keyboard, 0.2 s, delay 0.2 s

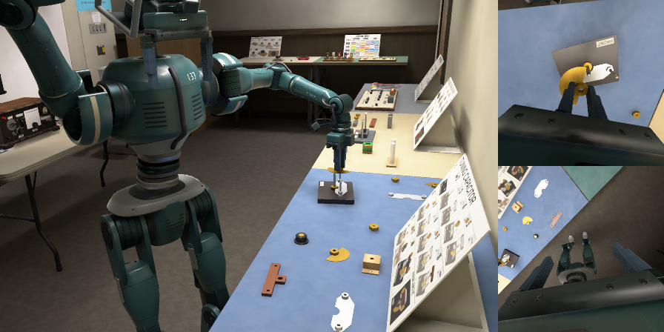R -134 121 847, 0 100 0, -76 0 -65, 110. L 285 514 1401, 1 100 -2, 60 1 80, 23. Base. Camera 631, -1 34 94, 100 4 0

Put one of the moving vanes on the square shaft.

L> a9 w8 q7 x23
